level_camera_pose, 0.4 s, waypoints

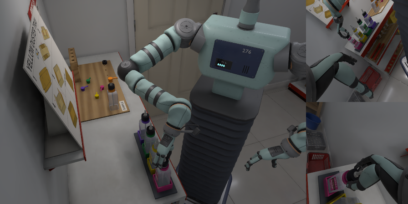R 51 706 488, 0 100 0, -62 0 -78, 40, tips 13 13 105, 18 66 105, 3 66 105. L 401 697 465, 0 100 0, 100 0 4, 81, tips 13 10 103, 18 -89 104, 3 -90 105. Base. Camera 879, 1 65 76, 100 -1 0
R513677372500600500438500422040t500500500i500500500m500500500 L600674366500600500600500504081t500500500i500500500m500500500 B500500500

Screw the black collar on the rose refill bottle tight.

R513676372500600501516501401042t500499500
